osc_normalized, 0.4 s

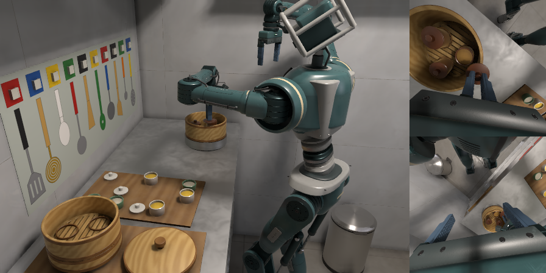R 277 -79 451, 0 0 -100, 0 100 0, 110. L 487 60 178, -1 1 -100, -83 56 2, 15. Base. Camera -447 1100 711, 62 -67 -41, -73 -68 1

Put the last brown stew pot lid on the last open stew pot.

[0.000, 0.000, 0.000, 0.000, 0.000, 0.000, -1.00, 0.126, -0.203, -0.033, 0.000, 0.000, 0.000, 0.83, 0.000, 0.000, 0.000]
